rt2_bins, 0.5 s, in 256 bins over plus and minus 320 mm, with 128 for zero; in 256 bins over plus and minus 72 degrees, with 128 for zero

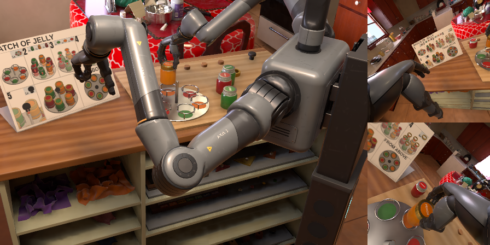R 608 -184 148, 1 -1 -100, 97 -26 1, 50, tips 17 16 124, 27 83 125, 6 81 125, -14 42 57. L 501 340 317, -3 -18 -98, -98 17 0, 95, tips 17 9 123, 29 -102 124, 6 -103 124, -13 -40 67. Base. Camera -217 1118 870, 42 -73 -54, -85 -52 4

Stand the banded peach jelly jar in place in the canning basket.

0 127 128 110 128 128 129 162 128 128 128 128 128 128 128 128 128 128 128 128 128 128 128 128 128 128 4 128 128 128 128 128 128 128 128 128 128 128 128 128 128 128
